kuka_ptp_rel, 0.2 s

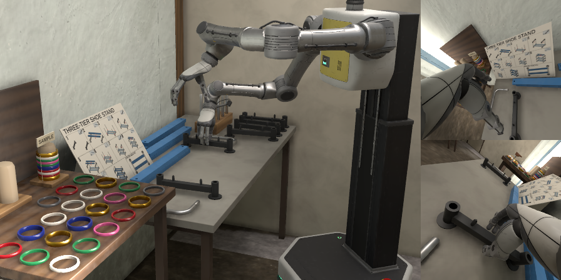R joints 0 38 7 93 68 -76 -59, 485 -478 40, 0 0 -100, 60 80 -1, 39, tips 14 23 134, 25 78 135, 6 78 135, -11 43 71. L joints 87 32 -73 85 -124 78 -106, 674 -33 350, 0 0 -100, -100 0 0, 104, tips 9 10 133, 25 -112 135, 6 -113 135, -11 -113 131. Torso joints 741. Base. Camera 1131 1806 809, -26 -91 -31, -96 28 0

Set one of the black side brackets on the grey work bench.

R: PTP_REL {A1 -0.08, A2 -0.01, A3 -0.01, A4 -0.04, A5 0.02, A6 0.08, A7 -0.10}
R: GRIP(39.7)
